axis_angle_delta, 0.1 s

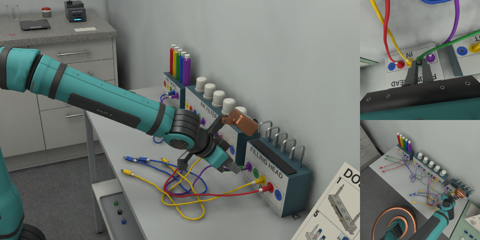R 682 -114 95, 73 3 -69, -4 100 0, 11. Camera 240 -906 710, 29 84 -46, 95 -32 2

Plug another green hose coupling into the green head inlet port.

position: 1.5 -0.6 -1.1; rotation: -0.07 -0.16 0.98 1.5; gripper: 0.0
